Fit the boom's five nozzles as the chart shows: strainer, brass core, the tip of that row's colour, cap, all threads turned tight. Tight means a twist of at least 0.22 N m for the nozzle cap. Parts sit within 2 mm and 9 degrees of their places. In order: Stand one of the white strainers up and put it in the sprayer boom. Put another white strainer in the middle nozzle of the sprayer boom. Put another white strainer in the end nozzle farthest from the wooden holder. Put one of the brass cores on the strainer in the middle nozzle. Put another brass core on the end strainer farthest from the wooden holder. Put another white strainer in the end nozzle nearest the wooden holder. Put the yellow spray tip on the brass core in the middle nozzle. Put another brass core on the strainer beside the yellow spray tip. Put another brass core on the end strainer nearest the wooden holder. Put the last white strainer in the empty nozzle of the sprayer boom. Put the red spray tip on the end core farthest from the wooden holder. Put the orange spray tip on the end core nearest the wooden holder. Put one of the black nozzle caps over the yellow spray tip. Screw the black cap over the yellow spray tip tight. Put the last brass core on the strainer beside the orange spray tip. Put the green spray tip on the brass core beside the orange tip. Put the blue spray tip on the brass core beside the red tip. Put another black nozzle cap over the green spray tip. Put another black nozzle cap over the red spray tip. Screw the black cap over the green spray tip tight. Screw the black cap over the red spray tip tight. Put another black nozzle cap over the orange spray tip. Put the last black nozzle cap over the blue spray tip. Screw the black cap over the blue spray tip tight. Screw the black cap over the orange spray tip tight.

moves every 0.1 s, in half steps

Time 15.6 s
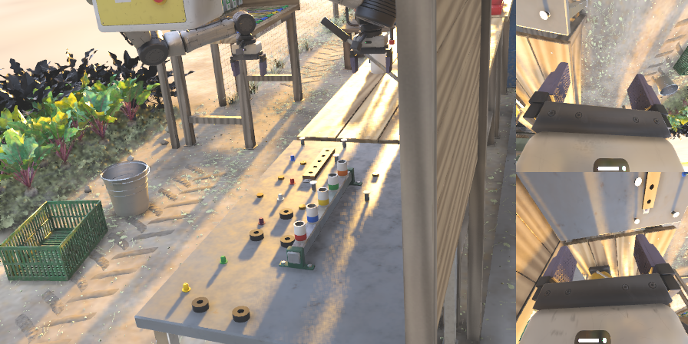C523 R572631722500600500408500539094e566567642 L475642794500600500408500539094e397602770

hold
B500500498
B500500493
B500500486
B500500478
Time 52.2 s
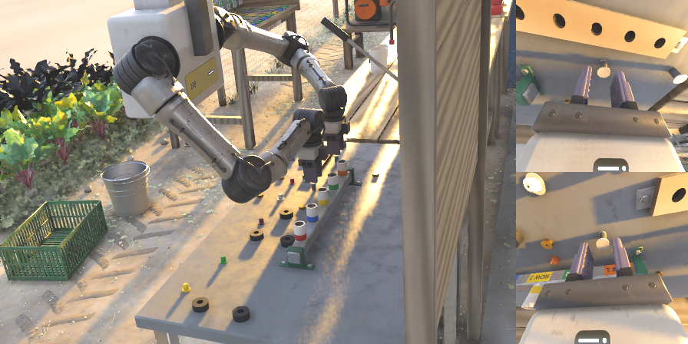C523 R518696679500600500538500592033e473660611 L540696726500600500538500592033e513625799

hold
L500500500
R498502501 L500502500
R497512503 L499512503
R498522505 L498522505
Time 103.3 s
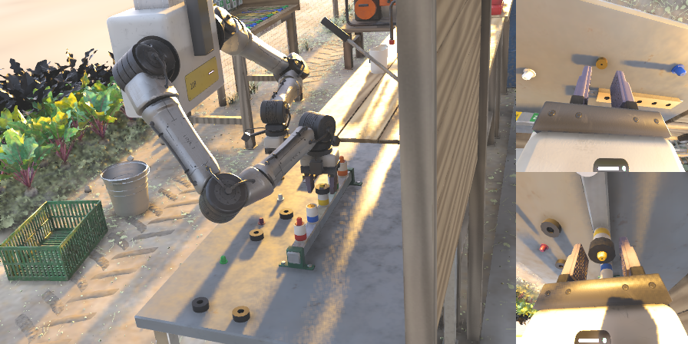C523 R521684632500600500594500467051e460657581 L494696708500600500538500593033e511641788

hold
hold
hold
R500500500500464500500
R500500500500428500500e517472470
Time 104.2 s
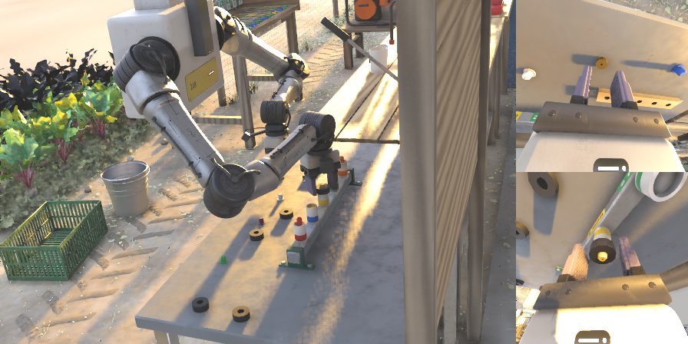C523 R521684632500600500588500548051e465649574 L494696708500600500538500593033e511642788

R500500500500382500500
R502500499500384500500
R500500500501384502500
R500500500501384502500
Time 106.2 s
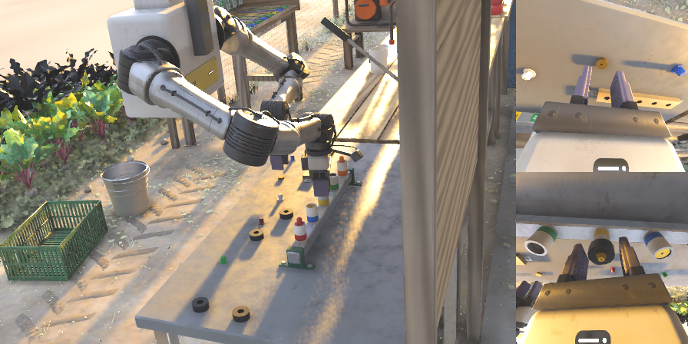C523 R521684632500600500493500400051e482614564 L494696708500600500538500593033e511641788

R500500500500446500500
R503500501
hold
hold
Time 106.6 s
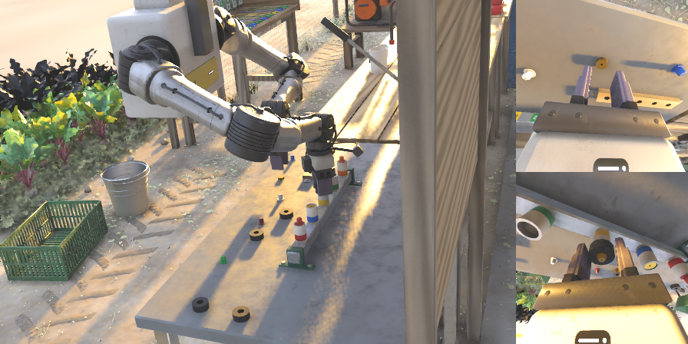C523 R521684632500600500517500401038e483613564 L494696708500600500538500593033e511641788

hold
hold
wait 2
R500500500500534500500e500502500
R500500500500572500500
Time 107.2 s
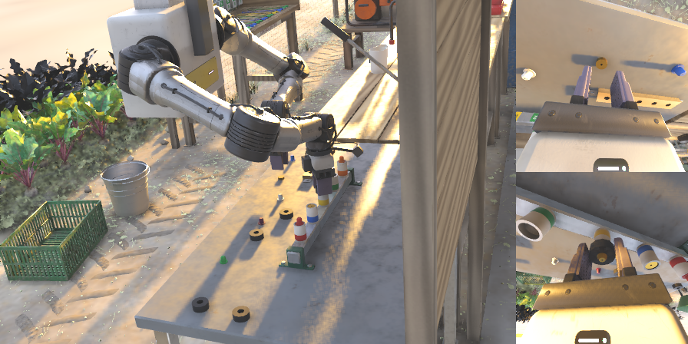C523 R521684632500600500509500400038e483613564 L494696708500600500538500593033e511642788

R500500500500598500500
R500500500500610500500
R500500500500616500500
R500500500500616500500
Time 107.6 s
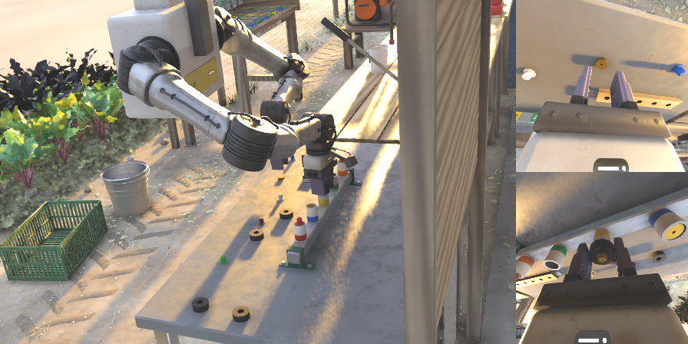C523 R521684632500600500438500421038e480619564 L494696708500600500538500593033e511642788

R500500500500616500500
R500500500500616500500e488526503
R500500500501618502500
R500500500500618500500
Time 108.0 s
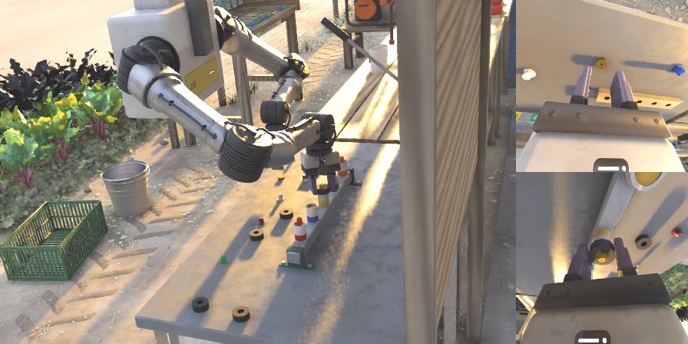C523 R521684632500600500402500482038e477625564 L494696708500600500538500593033e511642788

R501500502500616500500
R501500502500616500500
R501500502500618500500e485530507
R503500501502618499500
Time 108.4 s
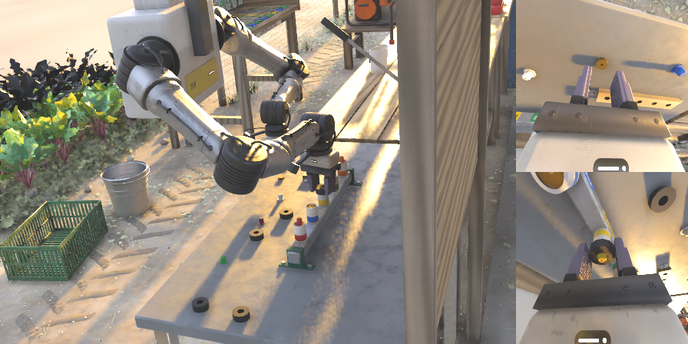C523 R521684632500600500421500561038e474632566 L494696708500600500538500593033e511642788

R503500501502616499500
R503500501500616500500
R502500499500616500500
R502498499502618499500
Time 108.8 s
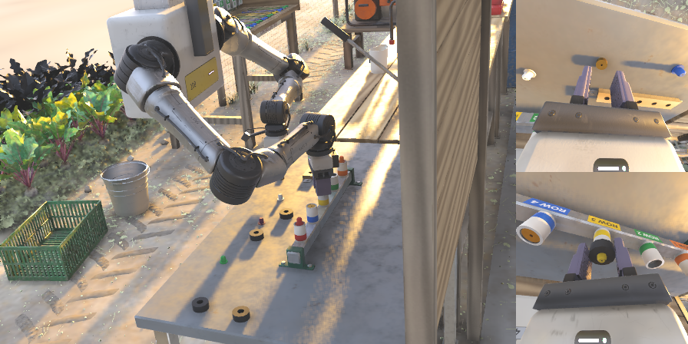C523 R521684632500600500502500600038e470639569 L494696708500600500538500593033e511642788

R502498499502618499500e483532515
R502498499500616500500
R502498499500616500500
R502498499499618498500
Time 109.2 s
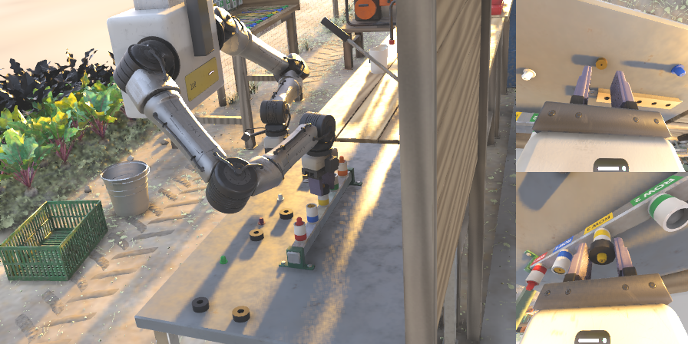C523 R521684632500600500576500565038e466646572 L494696708500600500538500593033e511642788

R502498499499618498500
R502498499500614500500e480536529
R502498499502604499500
R502498499502588499513
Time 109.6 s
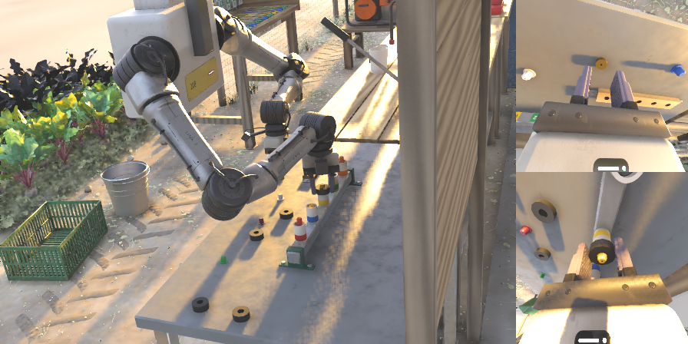C523 R521685632500600500600500491038e462654579 L494696708500600500538500593033e511642788

R501498497500554500500
hold
R501498497500504500500
hold
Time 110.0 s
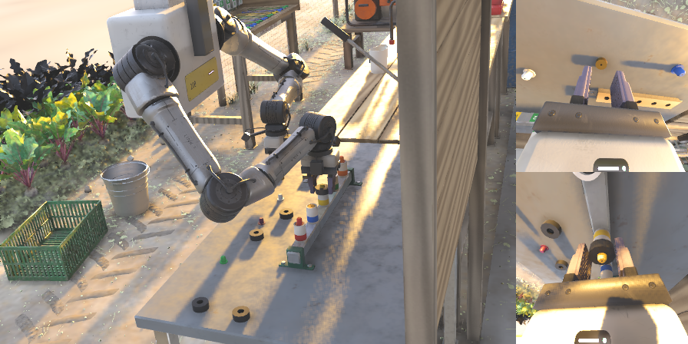C523 R521684632500600500594500467044e460657581 L494696708500600500538500593033e511642788

hold
hold
hold
hold
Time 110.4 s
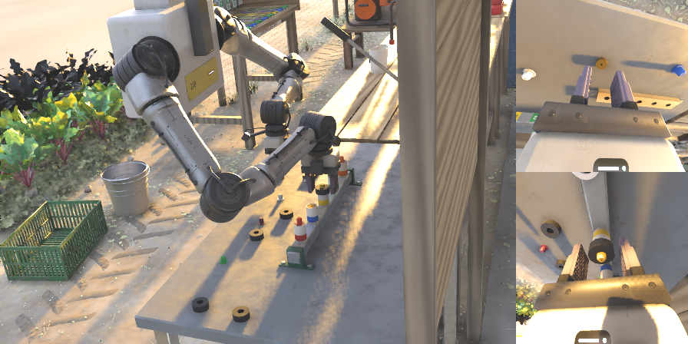C523 R521684632500600500594500467051e460657581 L494696708500600500538500593033e511642788

R500500500500464500500
R500500500500428500500e516472473
R500500500499402498500
R500498500500392500500
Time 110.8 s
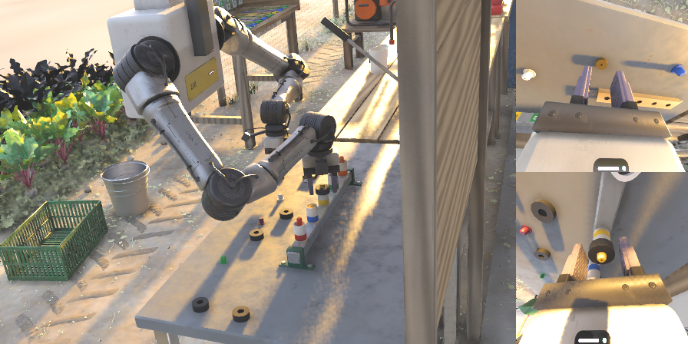C523 R521684632500600500600500509051e463653577 L494696708500600500538500593033e511642788

R500500500500386500500
R500500500500384500500e522456472
R500500500500382500500
R500498500500382500500
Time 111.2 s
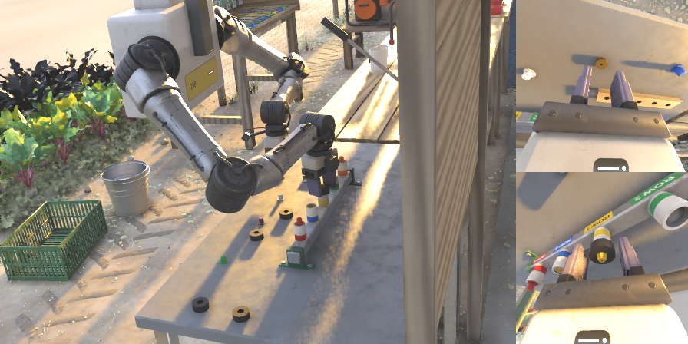C523 R521684632500600500561500579051e467644571 L494696708500600500538500593033e511641788

R500500500501384502500
R500500500501384502500
R502500499500384500500
R500498500500384500500e522460486
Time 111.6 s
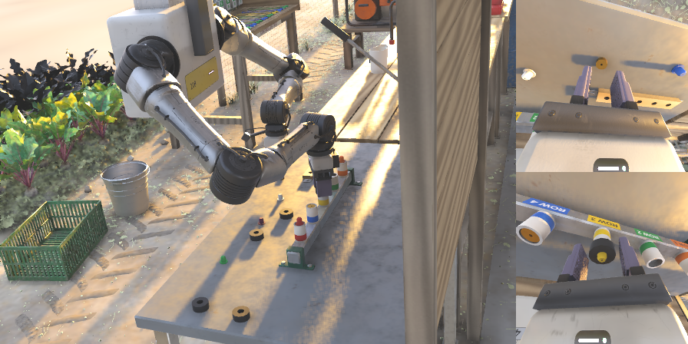C523 R521684632500600500482500598051e471637568 L494696708500600500538500593033e511641788

R500498500500382500500
R500500500500382500500
R500500500500384500500
R500500500500384500500
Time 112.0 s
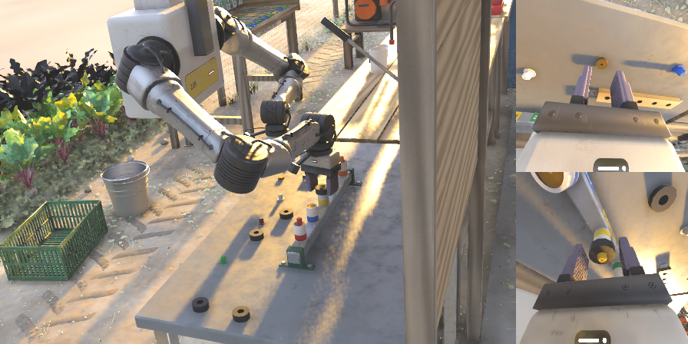C523 R521684632500600500415500553051e475630565 L494696708500600500538500593033e511642788

R500500500500384500500
R500500500500384500500e517464494
R500500500500384500500
R500498500500382500500
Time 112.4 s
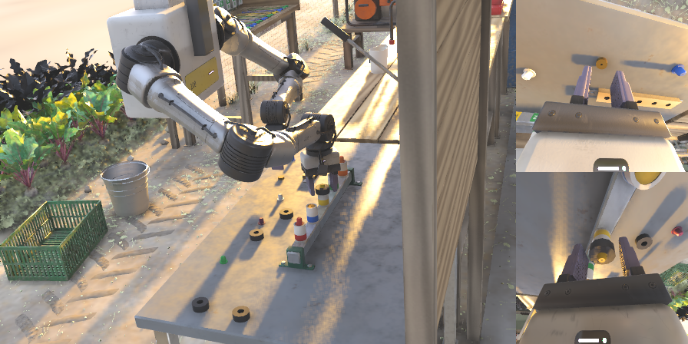C523 R521684632500600500401500483051e478623564 L494696708500600500538500593033e511642788

R500500500500382500500
R500500500500384500500
R500500500500384500500
R500498500500386500500
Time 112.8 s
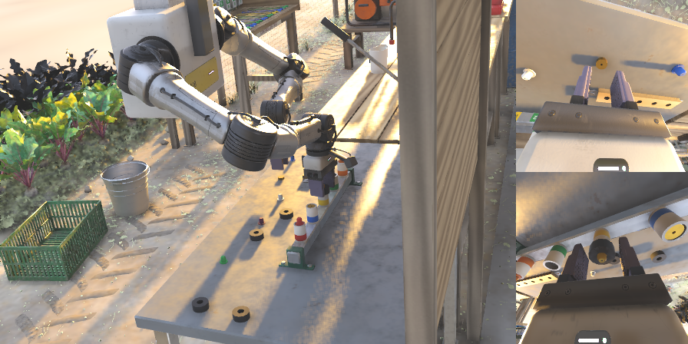C523 R521684632500600500455500410051e481617564 L494696708500600500538500593033e511642788

R500498500500394500500e516466501
R501500502500412500475
R500502500500446500500
R500504500
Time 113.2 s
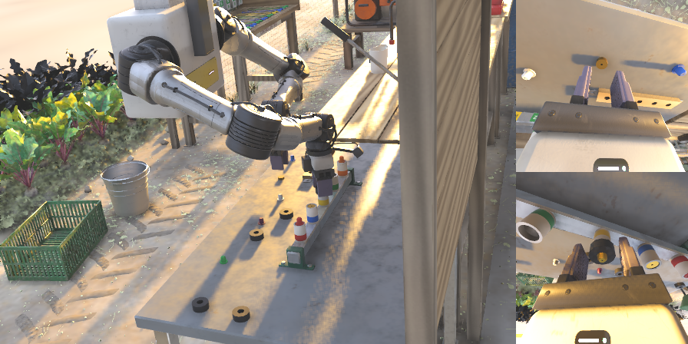C523 R521684632500600500515500401051e483612565 L494696708500600500538500593033e511642788

hold
hold
hold
hold
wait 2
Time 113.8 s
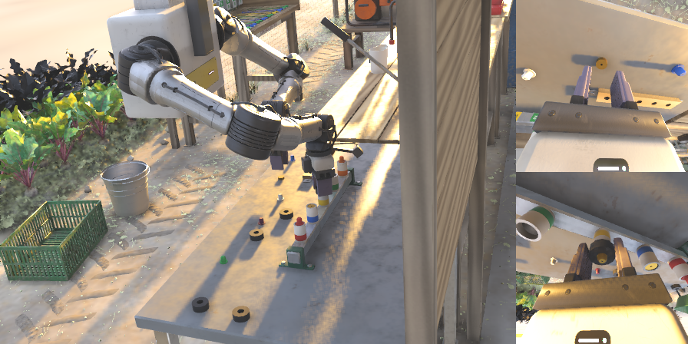C523 R521685632500600500516500401037e483612565 L494696708500600500538500593033e511642788

R500500500500534500500
R500500500500570500500
R500500500500598500500
R500500500500610500500
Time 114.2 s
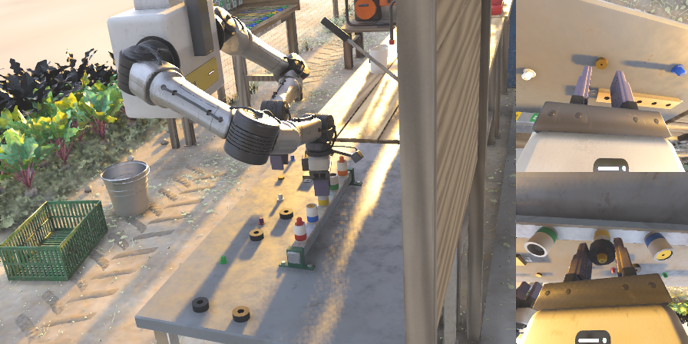C523 R521685632500600500475500403037e482615564 L494696708500600500538500593033e511642788

R500500500500616500500
R500500500500616500500
R500498500500616500500
R500498500500616500500e488526503
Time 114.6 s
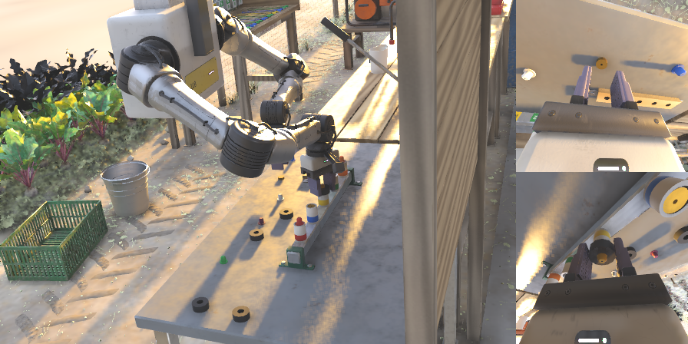C523 R521685632500600500412500453037e478622564 L494696708500600500538500593033e511642788

R500498500501618502500
R500498500501618502500
R500498500500618500500
R500498500500616500500
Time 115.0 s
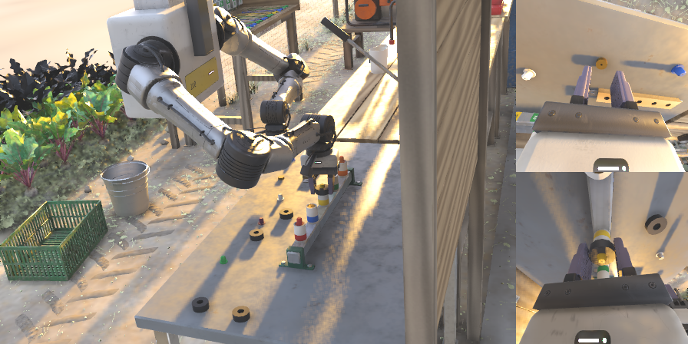C523 R521685632500600500406500534037e475628565 L494696708500600500538500593033e511642788

R502498499500616500500e485528507
R502498499500616500500
R502498499500618500500
R502498499500618500500
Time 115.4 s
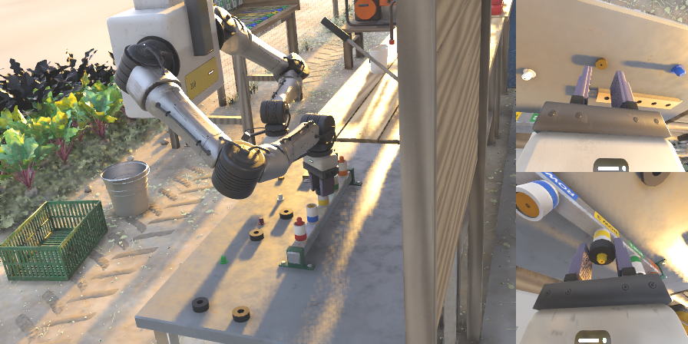C523 R521685632500600500452500588037e472635567 L494696708500600500538500593033e511642788

R502498499500616500500
R502498499500616500500e484532514
R502498499500618500500
R502498499499618498500
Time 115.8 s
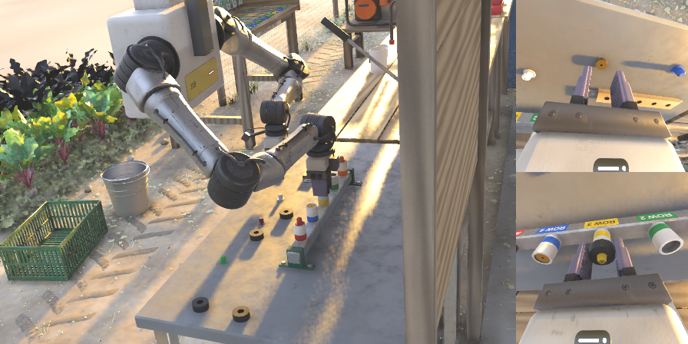C523 R521685632499600500543500590037e468642570 L494696708500600500538500593033e511642788

R502498499499616498500
R502498499500616500500e480536523
R502496499502618499500
R502496499500616500500
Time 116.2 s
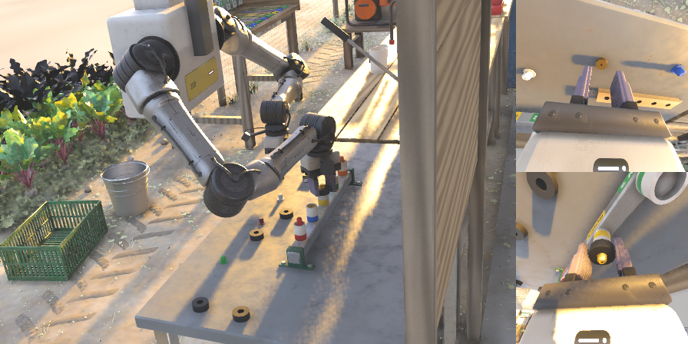C523 R521685632500600500596500529037e464650575 L494696708500600500538500593033e511642788

R502496499500604500500
R502496499499588498514e485528525
R502496499500554500500
hold
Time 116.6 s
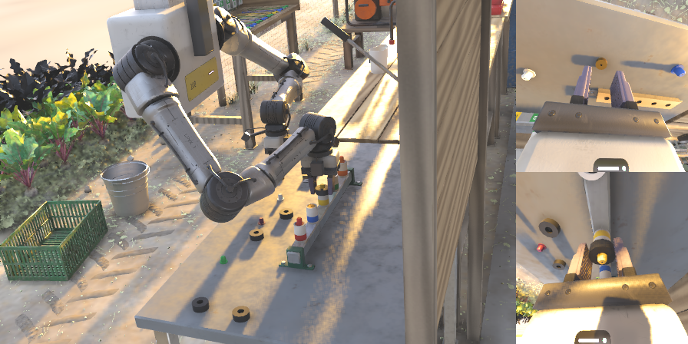C523 R521685632500600500596500471037e460657581 L494696708500600500538500593033e511642788

hold
R500498500500500500500
R498502501
hold
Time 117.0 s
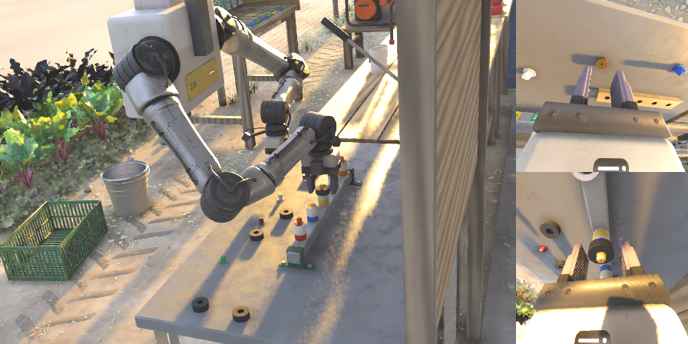C523 R521685632500600500594500467051e460657581 L494696708500600500538500593033e511642788

hold
hold
R500500500500478500500
R500500500500454500500
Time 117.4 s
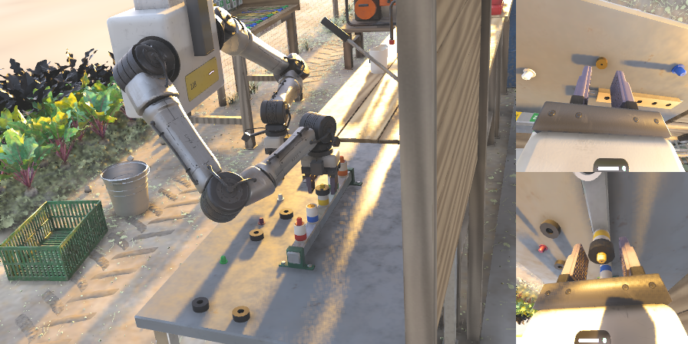C523 R521685632500600500596500472051e461656580 L494696708500600500538500593033e511642788

R499500498500424500500
R502498499500400500500e520462467
R500500500500386500500
R500500500500384500500
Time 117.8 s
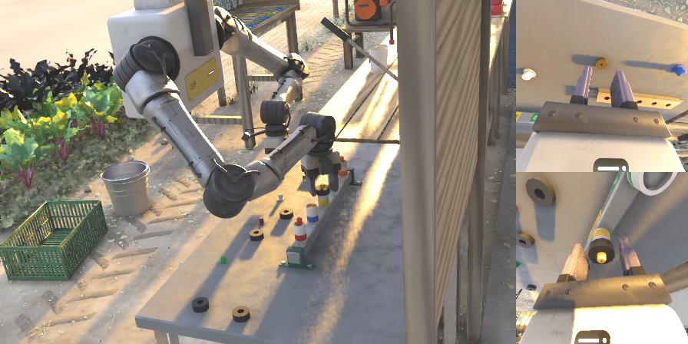C523 R521685632500600500593500536051e464649574 L494696708500600500538500593033e511642788

R500500500500386500500
R500498500500386500500
R500498500500384500500e522458477
R500500500501384502500
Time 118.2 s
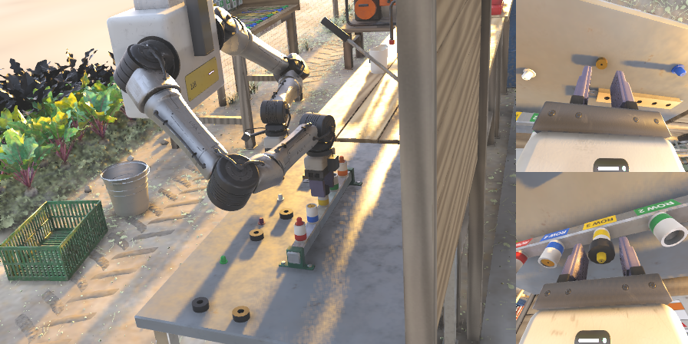C523 R521685632501600500537500593051e468642570 L494696708500600500538500593033e511642788

R499500498501384502500
R500500500500384500500
R500500500500384500500
R500500500500384500500e519462489
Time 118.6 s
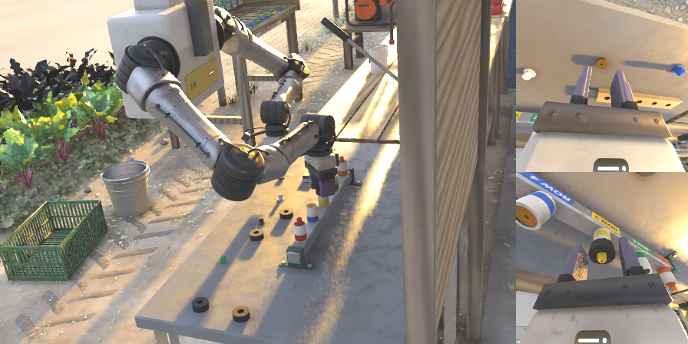C523 R521685632500600500456500590051e472634567 L494696708500600500538500593033e511642788

R500498500500386500500
R500498500500386500500
R500500500500384500500
R500500500500384500500
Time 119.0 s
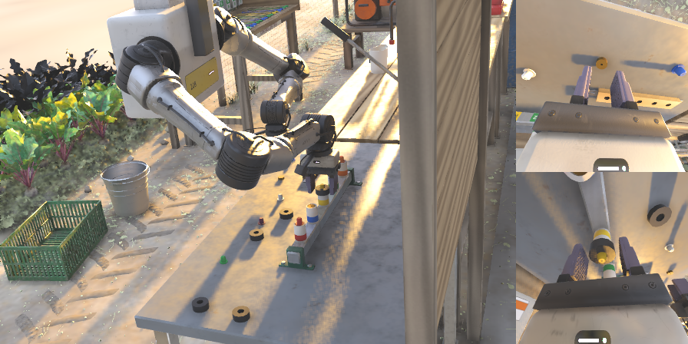C523 R521685632500600500408500539051e476627565 L494696708500600500538500593033e511642788

R500500500500384500500
R500500500500384500500e519464498
R502500499500384500500
R502498499500384500500
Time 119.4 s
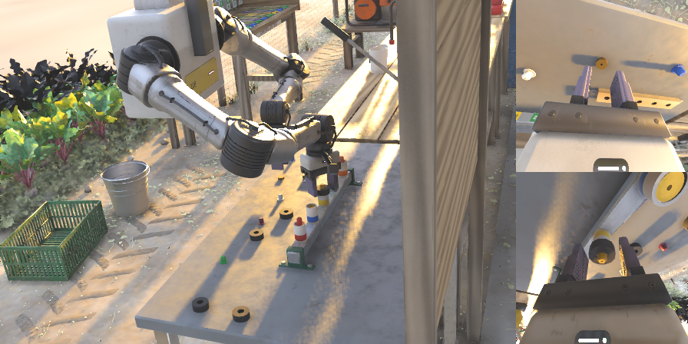C523 R521685632500600500414500449051e479620564 L494696708500600500538500593033e511642788

R500498500500384500500
R498500501500390500500
R501500502500410500500
R500500500500436500475
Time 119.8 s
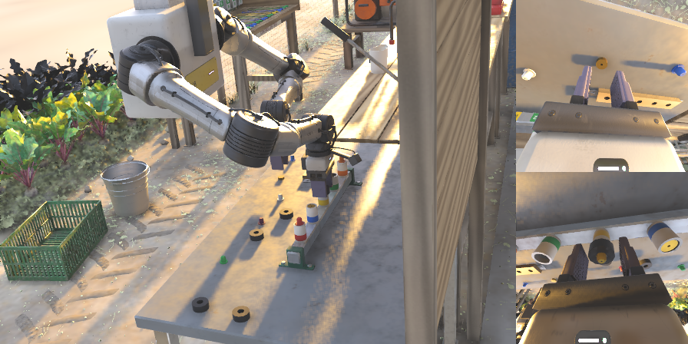C523 R521685632500600500473500404051e482615564 L494696708500600500538500593033e511642788

R500500500500466500500
R498504501
hold
R500500500500500500500
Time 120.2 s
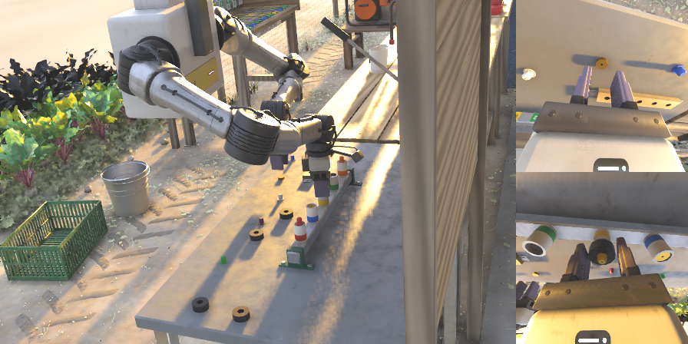C523 R521685632500600500487500401044e482615564 L494696708500600500538500593033e511642788

hold
hold
hold
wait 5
R501498497500526500500 L499516498
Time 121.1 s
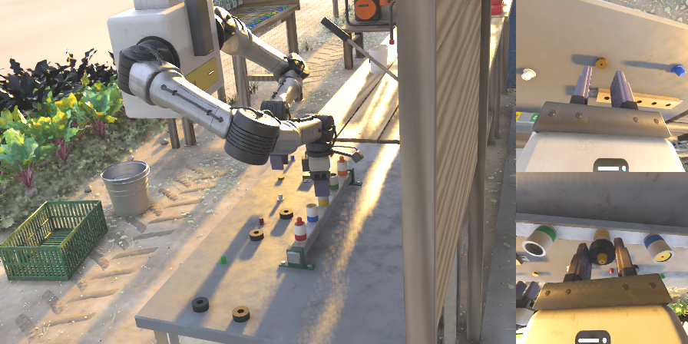C523 R521685632500600500486500401038e482615564 L494696708500600500538500593033e511642788

R501498497500554500500 L497532499
R501498497500582500500e493514499 L497540499
R502498499500600500500 L499538498
R502498499500608500500 L501530497e498504496
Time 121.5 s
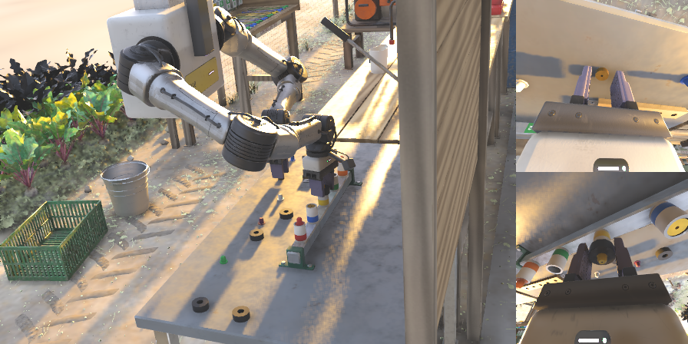C523 R521685632500600500432500427038e481618564 L493704708500600500538500593033e509644787

R502498499500608500500 L500520500500500500484
R502498499500608500500 L503510501
R502496499500610500500
R502496499500610500500 L502500499
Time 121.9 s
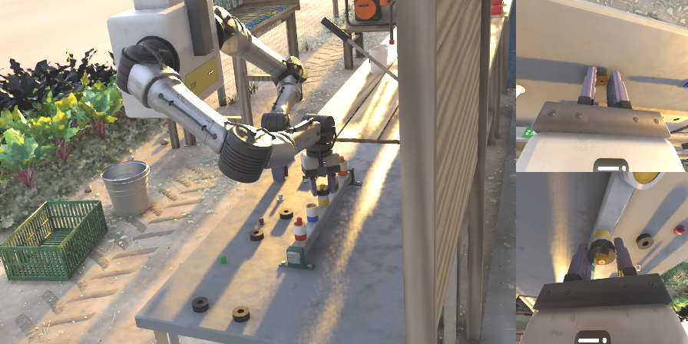C523 R521685632500600500400500496038e477624565 L493706708500600500538500593020e509644787

R502496499500608500500
R502496499500608500500e488524503
R502496499500610500500 L502500499500500500496
R502496499500610500500
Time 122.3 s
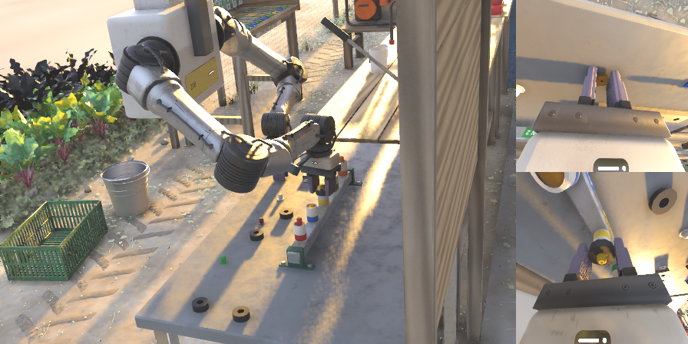C523 R521685632500600500426500567038e475630566 L493706708500600500538500593019e509644787

R502496499500608500500
R502496499500608500500
R502496499500610500500
R502496499500610500500e484528509
